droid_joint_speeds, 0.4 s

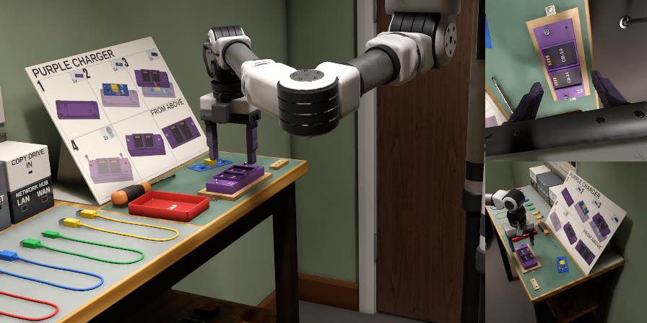R joints -66 82 86 131 94 98 44, 604 2 70, 0 -1 -100, -95 32 0, 76. Torso joints 614. Camera 293 1515 518, 18 -94 -29, -98 -18 -5

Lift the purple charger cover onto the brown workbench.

[0.05, -0.05, 0.13, -0.01, 0.11, -0.05, -0.05, 0.37, 0.000]
